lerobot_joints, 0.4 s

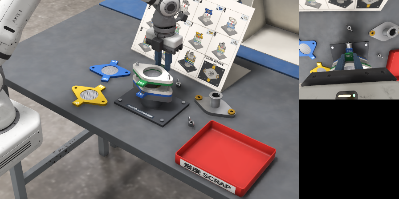R joints 34 30 98 0 52 -31, 514 -309 123, 0 0 -100, -6 -100 0, 25. Torso joints 507. Base. Camera -645 -1010 978, 68 44 -59, 56 -83 2
{"j1.pos": 34.3, "j2.pos": 30.2, "j3.pos": 97.7, "j4.pos": 0.1, "j5.pos": 52.1, "j6.pos": -30.9, "grip.pos": 23, "t1.pos": 506.8, "forward.pos": 0.0, "left.pos": 0.0, "turn_left.pos": 0.0}

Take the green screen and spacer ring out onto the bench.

{"j1.pos": 34.3, "j2.pos": 27.4, "j3.pos": 95.5, "j4.pos": 0.0, "j5.pos": 57.2, "j6.pos": -30.9, "grip.pos": 1, "t1.pos": 506.9, "forward.pos": 0.1, "left.pos": 0.0, "turn_left.pos": 0.0}
